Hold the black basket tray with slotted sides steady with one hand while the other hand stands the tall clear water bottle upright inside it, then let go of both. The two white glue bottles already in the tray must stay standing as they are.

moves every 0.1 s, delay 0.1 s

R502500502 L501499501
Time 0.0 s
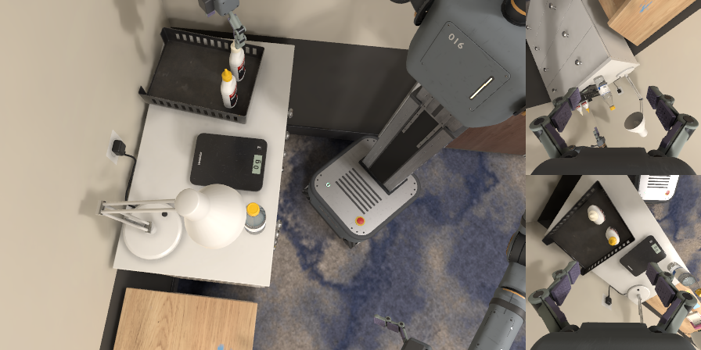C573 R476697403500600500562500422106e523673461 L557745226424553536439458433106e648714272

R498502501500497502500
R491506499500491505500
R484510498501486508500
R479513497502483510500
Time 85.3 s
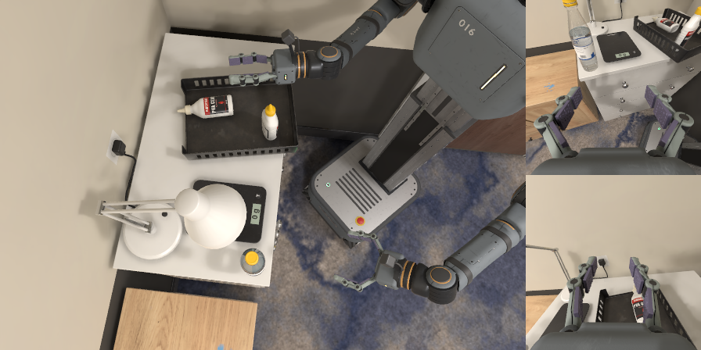C573 R481709382400505493495529596056e593717446 L549746273418547533537500593102e662722302

R486516487502498479500
R487520487503499478500
R487523489504499478500
R488526491505500478497
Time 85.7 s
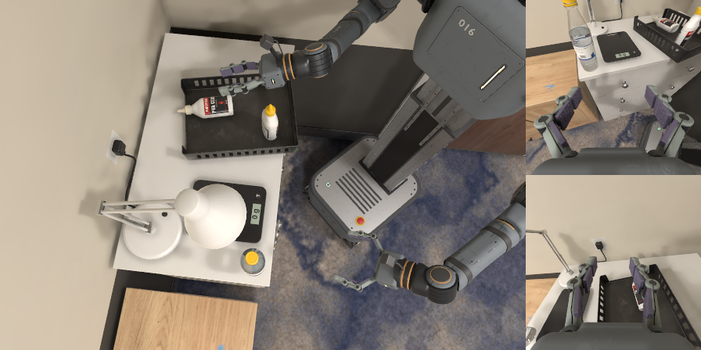C573 R476715378405530492501527596056e580720444 L549746273418547533537500593102e662722302

R489528494505500478500
R490528495505501478500
R490527496505501478500
R490527497506501478500
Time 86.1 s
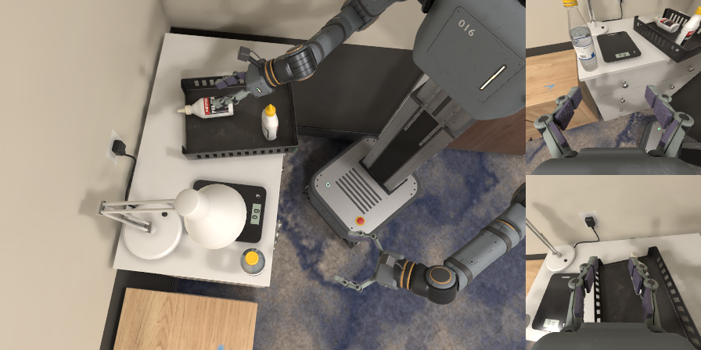C573 R471725375416554496508520598053e568722439 L549746273418547533537500593102e662722302

R490526498506500478500
R490526498506499478497
R489524499505497478500
R487523501505496478500
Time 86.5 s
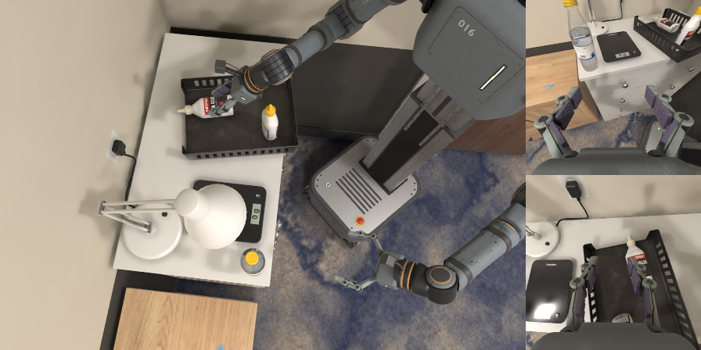C573 R467735374434575500512510599050e556722432 L549746273418547533537500593102e662722302

R484522504504495479500
R481522507503494479500
R478523509502493479500
R475525510502493479497
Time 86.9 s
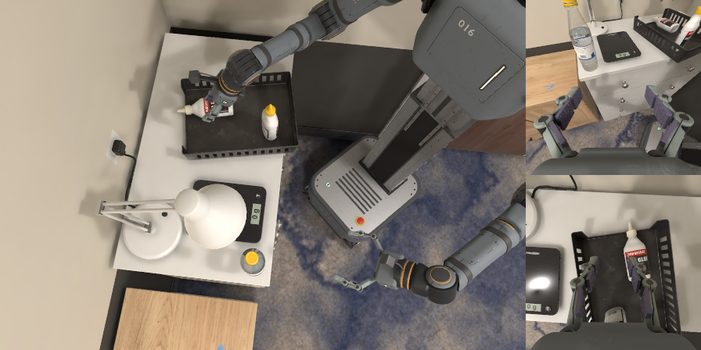C573 R461744375457590501507502600050e544718428 L549746273418547533537500593102e662722302

R473528512502492481500
R471530515502491482500
R469529522501490485500
R469527527500491489500
